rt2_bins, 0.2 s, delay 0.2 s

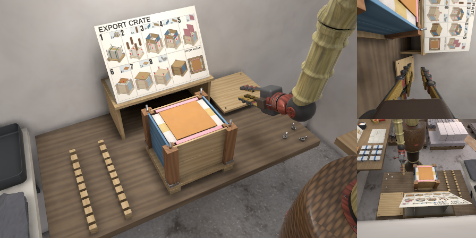R 589 -291 246, 88 -25 -41, 39 -11 91, 25. Base. Camera 86 478 917, 57 -48 -67, -67 -75 -3

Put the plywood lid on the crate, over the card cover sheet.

0 135 98 94 126 121 128 207 128 128 128
